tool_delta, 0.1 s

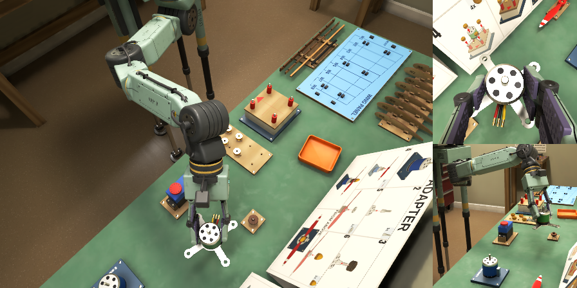R -63 632 175, -3 81 -59, -100 0 5, 47. Camera 1648, -7 85 53, 100 8 0

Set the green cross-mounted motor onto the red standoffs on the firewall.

R465483466509500487490
